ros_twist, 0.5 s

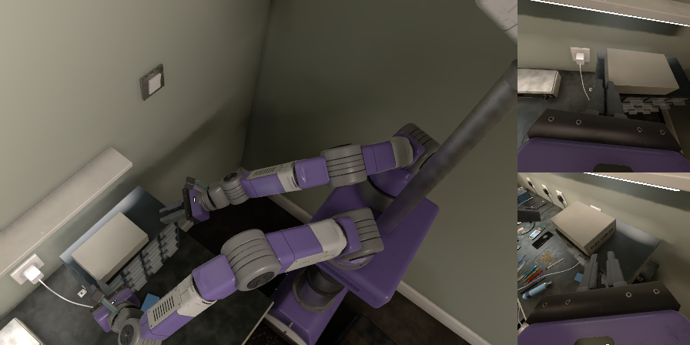R 477 373 302, 56 64 -52, 75 -66 0, 16. L 461 628 308, 83 -12 -54, -14 -99 0, 7. Camera 75 722 1392, 22 -49 -84, -79 -59 14

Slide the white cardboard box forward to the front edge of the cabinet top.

right_twist: {linear: {x: -0.078, y: -0.079, z: 0.107}, angular: {x: 0.00, y: -0.01, z: -0.01}}
right_gripper: {position: 0.094}
left_twist: {linear: {x: -0.105, y: -0.049, z: 0.098}, angular: {x: -0.01, y: -0.01, z: 0.02}}
left_gripper: {position: 0.091}
